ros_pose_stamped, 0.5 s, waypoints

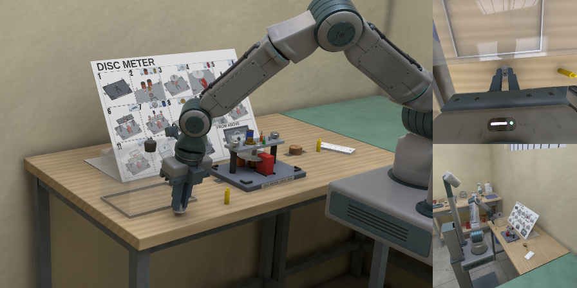R 373 490 30, 21 0 -98, 0 -100 0, 12. Base. Camera -737 1322 631, 73 -61 -31, -63 -78 5
pose: {position: {x: 0.3729, y: 0.4895, z: 0.0299}, orientation: {x: -0.994, y: 0.000, z: -0.108, w: 0.000}}
gripper: {position: 0.0124}
base: {forward: 0.0000, left: 0.0000, turn_left: 0.000}

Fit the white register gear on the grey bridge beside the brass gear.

pose: {position: {x: 0.3766, y: 0.4391, z: 0.1164}, orientation: {x: -0.991, y: -0.079, z: -0.104, w: 0.009}}
gripper: {position: 0.0085}
